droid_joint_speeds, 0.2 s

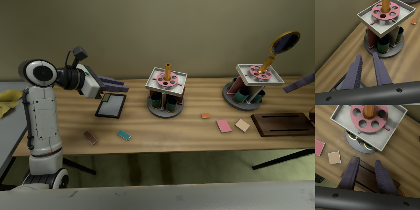R joints 104 81 -104 80 -81 77 -25, 478 -542 194, 23 12 -97, 39 -92 -1, 38. L joints 21 11 0 117 46 -98 151, 512 128 181, 46 -57 -68, -78 -62 -1, 26. Torso joints 384. Base. Camera 143 -2 563, 58 -2 -81, -3 -100 0

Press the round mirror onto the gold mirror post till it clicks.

[-0.16, 0.32, 0.08, -0.37, 0.16, -0.25, -0.44, 0.70, 0.00, 0.00, 0.00, 0.00, 0.00, 0.00, 0.00, 0.79, 0.000, 0.000, 0.000, 0.00]
